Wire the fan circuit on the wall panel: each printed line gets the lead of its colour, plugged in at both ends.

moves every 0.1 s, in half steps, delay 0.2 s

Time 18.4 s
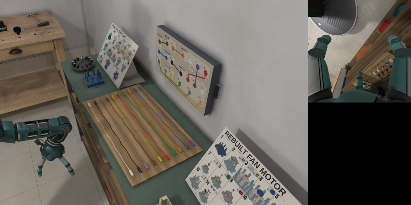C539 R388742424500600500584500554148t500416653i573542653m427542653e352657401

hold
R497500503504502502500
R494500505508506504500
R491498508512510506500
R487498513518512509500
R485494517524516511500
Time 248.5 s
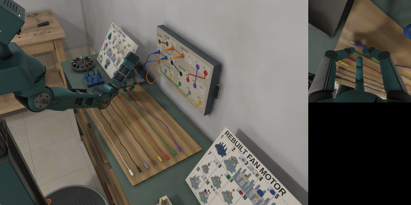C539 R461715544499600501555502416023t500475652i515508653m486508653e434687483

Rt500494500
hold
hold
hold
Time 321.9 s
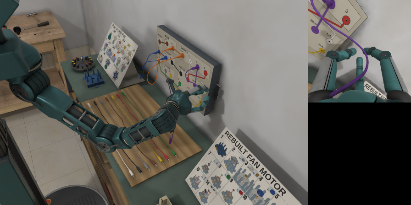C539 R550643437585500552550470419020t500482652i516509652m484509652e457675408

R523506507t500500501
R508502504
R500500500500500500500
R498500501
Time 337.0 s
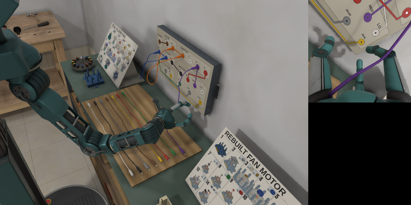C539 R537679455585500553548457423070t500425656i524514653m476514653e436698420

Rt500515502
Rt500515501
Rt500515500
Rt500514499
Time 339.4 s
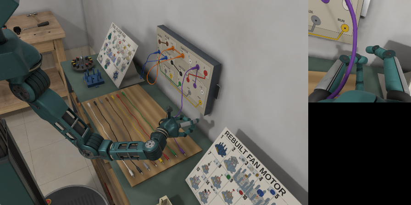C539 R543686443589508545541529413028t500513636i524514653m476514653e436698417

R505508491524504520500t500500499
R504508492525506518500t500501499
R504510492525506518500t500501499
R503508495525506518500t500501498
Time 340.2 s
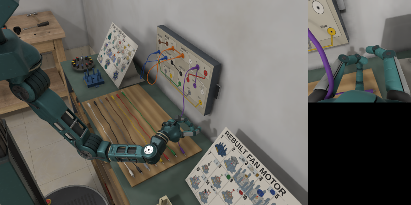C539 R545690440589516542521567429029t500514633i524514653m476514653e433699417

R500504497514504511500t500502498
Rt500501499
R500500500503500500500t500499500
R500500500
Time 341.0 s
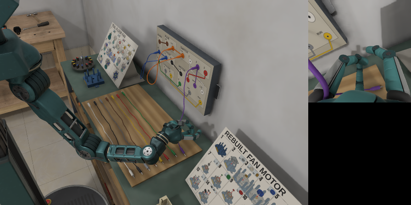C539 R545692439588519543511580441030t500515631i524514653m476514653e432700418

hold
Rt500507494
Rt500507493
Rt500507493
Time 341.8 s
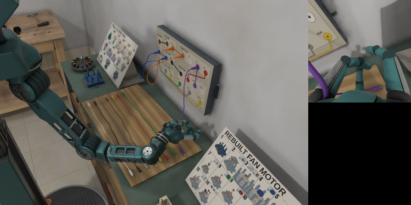C539 R545692439588519543511580441035t500523621i524514653m476514653e432700418

Rt500501497
hold
Rt500501497
hold
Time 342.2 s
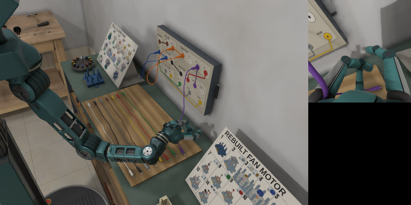C539 R545692439588519543511580441036t500525617i524514653m476514653e432700418

Rt500501499
Rt500501501
hold
R499504496
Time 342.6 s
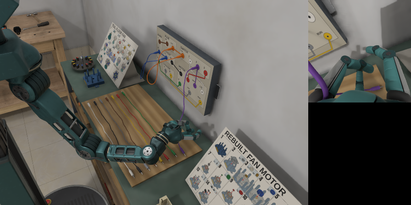C539 R545692439588519543511580441037t500526615i524514653m476514653e432700418

R498506494
Rt500500499
hold
R500500500
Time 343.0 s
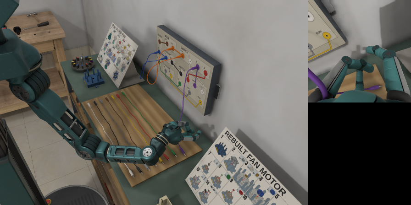C539 R545692438588519543511580441038t500527616i524514653m476514653e432700418

hold
Rt500500501
R500500500
hold
R499504496t500500499
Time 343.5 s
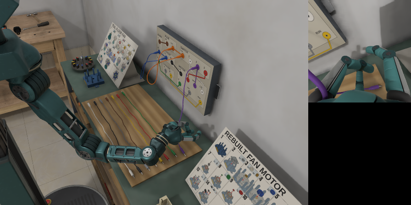C539 R545692438588519543511580441038t500527615i524514653m476514653e432700417

R498506494
R499506496
hold
Rt500500501
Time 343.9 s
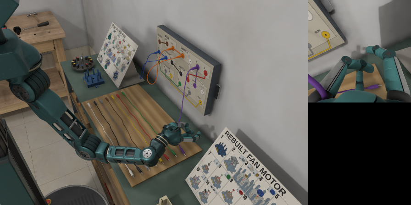C539 R545693437588519543511580441038t500527615i524514653m476514653e432700417

hold
hold
Rt500500499
R499500498
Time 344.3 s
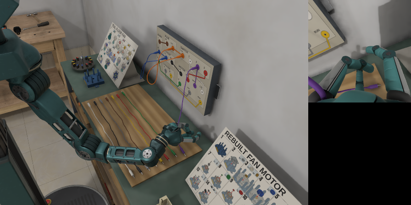C539 R545693437588520543511580441038t500527616i524514653m476514653e432700417

R499504496
R498506494t500500501
hold
hold
hold
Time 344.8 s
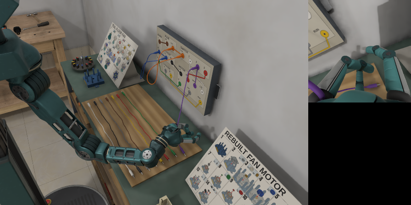C539 R545694436588520543511580441038t500527615i524514653m476514653e432700417

R499502498500500500500t500500499
hold
hold
R499502496
R498504494t500500501
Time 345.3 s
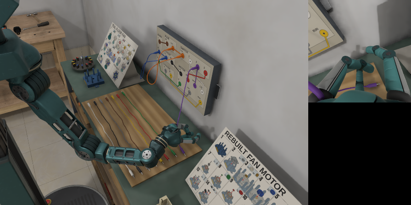C539 R544694436588520543511579440038t500527615i524514653m476514653e431701417

R499504496
hold
Rt500500499
hold
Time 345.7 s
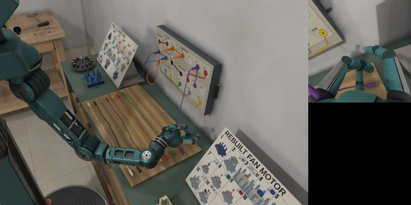C539 R544695436588520542511579440038t500527616i524514653m476514653e431701417

hold
Rt500500501
hold
R499504496
R498506494
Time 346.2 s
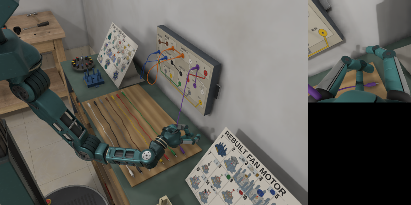C539 R544695436588520542511579440038t500527615i524514653m476514653e431701417

Rt500500499
Rt500499499
hold
hold
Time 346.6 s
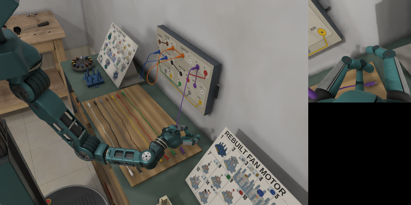C539 R544696435588520542510579440038t500527615i524514653m476514653e431701417

Rt500500501
hold
R499502498
R498504494t500500499
R497506493t500500498
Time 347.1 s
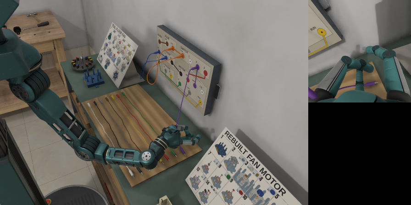C539 R544696435588520542510579440037t500526616i524514653m476514653e431701417

R498506494t500500499
Rt500500501
hold
hold
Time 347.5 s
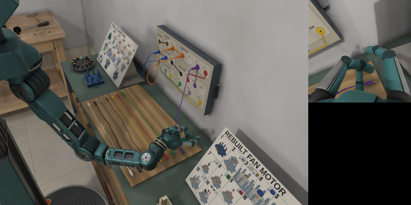C539 R544697434588520542510579440037t500526614i524514653m476514653e431701416

hold
Rt500500499
Rt500500498
Rt500500499
Rt500500501
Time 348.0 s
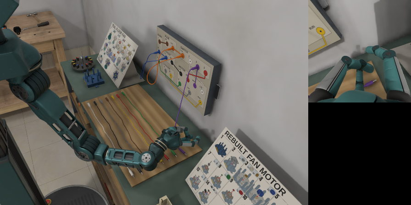C539 R544697434588520542511579440037t500527615i524514653m476514653e431701416

R499504496
R498506494
R498506494
Rt500500499
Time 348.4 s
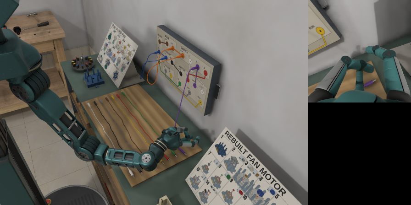C539 R544697434588520542511579440038t500527615i524514653m476514653e431701416

hold
hold
Rt500500501
hold
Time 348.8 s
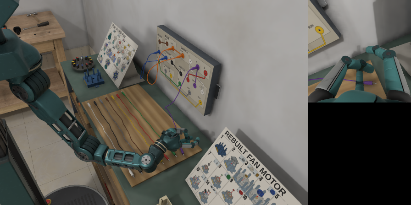C539 R544698433588520543511580440038t500527614i524514653m476514653e431701416

hold
hold
Rt500500499
hold
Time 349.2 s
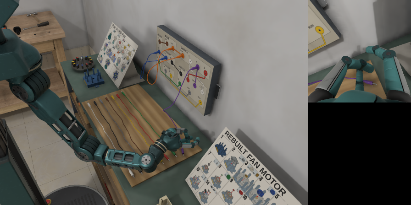C539 R544698433588520543511580441037t500527616i524514653m476514653e431701416

hold
Rt500500501
hold
hold
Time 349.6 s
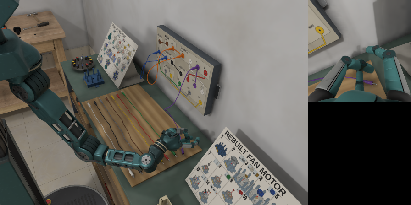C539 R544698433588520543511580440038t500527615i524514653m476514653e431701416

hold
Rt500493511i504502500m503498501
hold
Rt500493511
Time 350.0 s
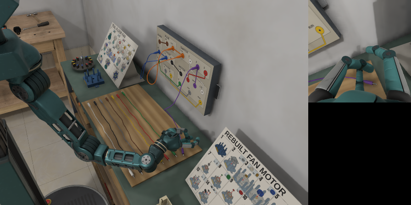C539 R544698433588520543511580440037t500527616i524514653m477514653e431701416

Rt500492510i504502500m504498500
Rt500491510i504502500m504498500
Rt500491510i504502500m504497500
Rt500491509i504503500m505497499
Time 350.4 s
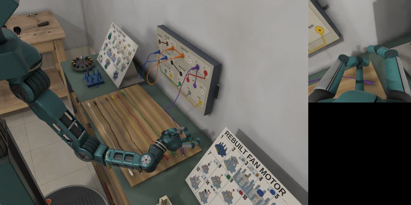C539 R544698433588520543511580440031t500516631i528516653m480511654e431701416

Rt500495503i505503500
Rt500495502
Rt500495502
Rt500496502
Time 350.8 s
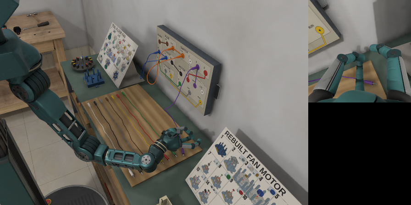C539 R544698433588520543511580440025t500507640i533519653m485508653e431701416

Rt500496502
Rt500495502
R494508502499502506500
R491516505497504513500t500495501
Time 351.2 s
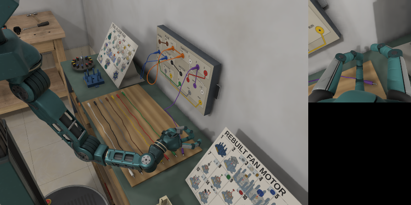C539 R544698433588520543511580440022t500502643i535520653m486508653e431701416

R489518506495506519500t500495501
R491514505495508525500t500495501
R491512505492510532500t500495501
R492510506491512533500t500492506
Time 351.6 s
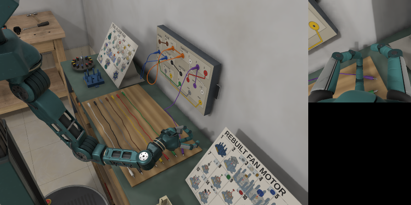C539 R542701434587530539501579439024t500496645i535520653m486508653e429702417

R494508505492512535500t500495505
R494508505492512538500t500496504
R497506503492512538500t500496503
R497506503491512536500
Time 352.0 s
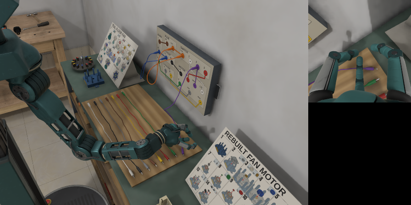C539 R540704435580552530477573436029t500488650i535520653m486508653e427703419

R497506503491512536500
R497506503492512538500
R497506503492512538500
R497506503491512536500
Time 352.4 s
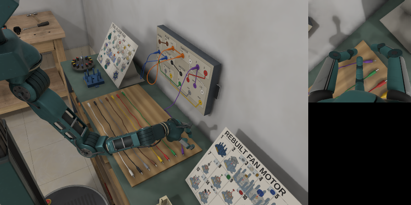C539 R539705435565573520453560435032t500485652i535520653m486508653e432700421

R498506504491512536500
R498508504492514538500
R497508505492512538500
R495508504491512536500
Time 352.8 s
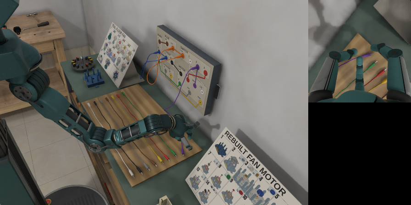C539 R538707435545589511434541437032t500485652i535520653m486508653e441695423

R495510504491512536500
R495514504492512535500
R495514504492510532500
R495516504493508526500
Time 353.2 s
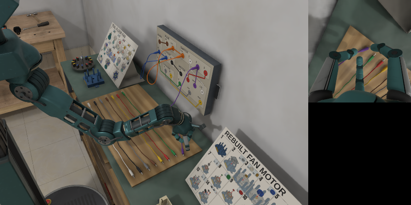C539 R536710436520598503420518442032t500485652i535520653m486508653e450686425

R495518504495506519500
R495518504496504514500
R496512501498502507500
hold
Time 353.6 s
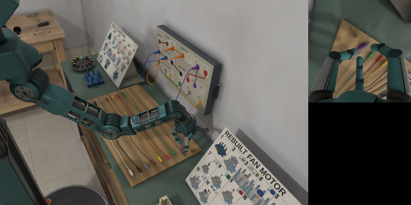C539 R535714437502600499416501446032t500485652i535520653m486508653e457679428

hold
hold
hold
R500510500
R500522500
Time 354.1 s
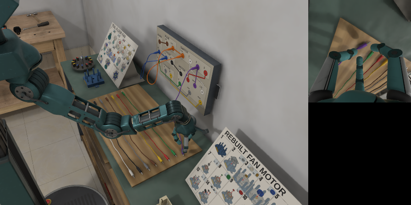C539 R534715437500600498415499447032t500485652i535520653m486508653e457679428

R502526499500502500500
R502524499
R500524500
R500522500
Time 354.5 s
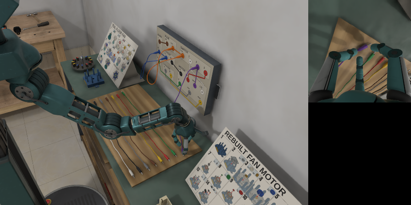C539 R535718437500600498415499447032t500485652i535520653m486508653e456679428

R500516500
R500512500
R500508500
hold
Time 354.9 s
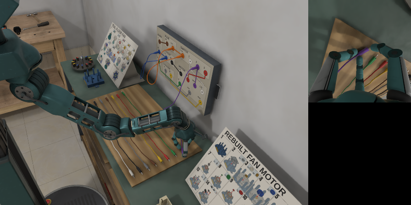C539 R535723436500600498415499448032t500485652i535520653m486508653e456681428

hold
R500504500m501500500
hold
Ri500500499
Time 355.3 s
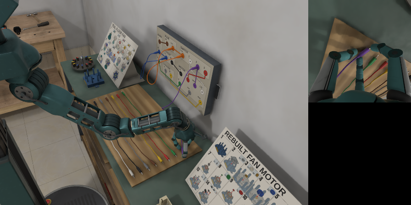C539 R535723436500600498415499448032t500485652i535520652m486508653e455681428

Rm501499499
hold
Ri500500501
Rt500505500m505497500
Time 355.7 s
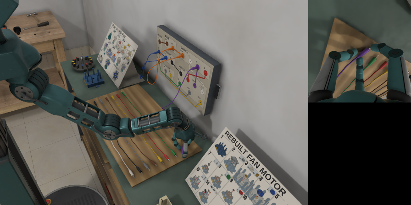C539 R535723436500600498415499448032t500485652i535520652m486508652e455681428

Rt500511500i499500502m506497501
hold
Rt500508500i499499502
Rt500505499i498499501m505497499
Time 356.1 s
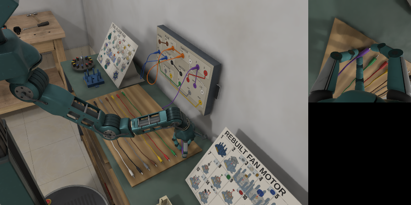C539 R535723436501600498415499448026t500489653i535520653m490506652e455681428

Rt500503499i498499499m506496497
Ri497499498m507496497
Ri498499496m505497497
Rm502499499
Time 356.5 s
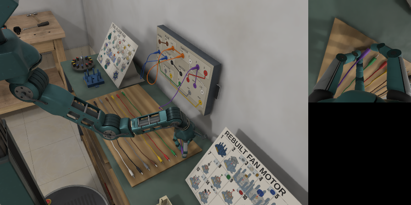C539 R535723436501600498415499448019t500496653i535520654m492504653e455681428

Rm501500499
Ri501501501
Ri502501502
hold
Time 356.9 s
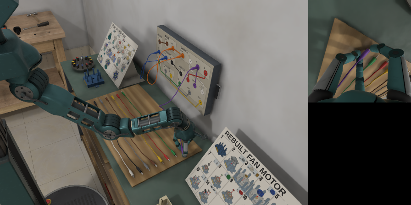C539 R535723436501600498415499448018t500495653i533519650m492505653e455681428

hold
Ri500500501m501499500
hold
hold
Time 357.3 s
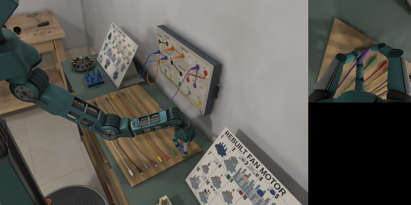C539 R535723436501600498415499448020t500495653i535520652m492505653e455681428

hold
R498504501484500500500m502499499
R500502503472500500500m503498499
R500502503476500499500m504498498
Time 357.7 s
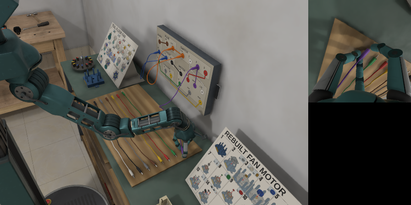C539 R535723436501600498415499448020t500495653i535520653m491505653e455681428

Rm505497497
Rm506496497
Rm504498498
Rm502499499
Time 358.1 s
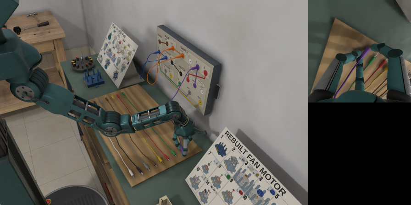C539 R535723437501599484415492448020t500495653i535520653m492505653e455681432

hold
R500502500493500501500t500500499i496498500m505497500
R498502501479500499500i495497500
R498500501468500498500
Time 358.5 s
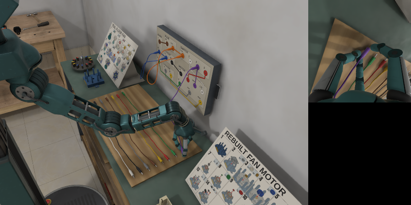C539 R535723436501599484415493448020t500495653i535520653m492505653e455681432

R500502503460500499500i495497500
R501502502460500499500i495497500
R501502502460500499500i495497500m503498498
R500502500462500497500i495497500
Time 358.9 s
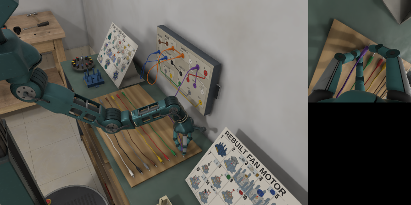C539 R535722436501594465415483451017t500493653i530517653m493504654e455680438

R500500500462500497500i495497500
R500498503462500497500i495497500
R501498504461500496500i495497500
R500500503466500496500i495497500
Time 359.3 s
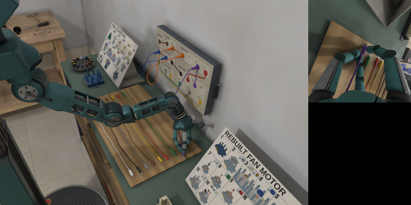C539 R535722435501581441415470457012t500493653i524514653m493504654e455678445

R500500500482498499500i495497500
R500500500i495497500
R500500500500500500500i495497500
Ri497499499m503498498
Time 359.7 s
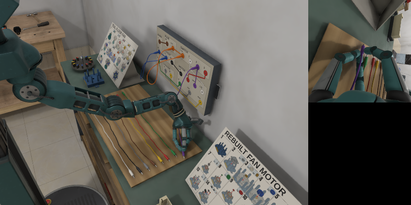C539 R535722436502565424414462465006t500494653i518511653m494503653e456674451

Rt500505497i493496496m508495495
Rt500509495i488493493m513492492
Rt500511494i486492492m515491490
hold
